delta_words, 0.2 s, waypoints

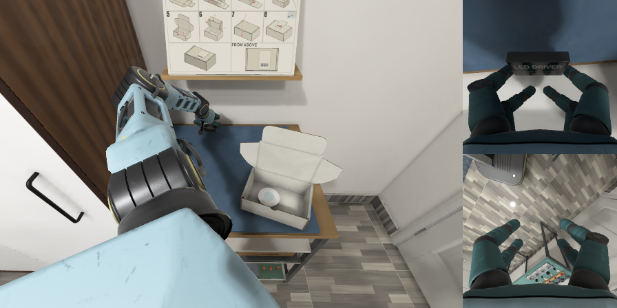R 379 331 -125, 6 100 4, 73 -7 68, 59, tips 18 -37 131, 19 38 131, -19 38 131, -19 -37 131. L -106 570 759, 9 81 58, -99 -1 16, 69, tips 19 40 131, 19 -45 131, -19 -15 127, -19 13 127. Base. Head 63 46. Camera 650, 0 72 69, 100 0 0

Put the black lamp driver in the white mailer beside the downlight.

R near 1 tipaway 0 open 1t500500500i500500500m500501500r500500500 L right 12 up 8 near 77 tipnear 4 cw 7 tipleft 2 close 15t500480497i500530496m500500500r500500500 B500500500
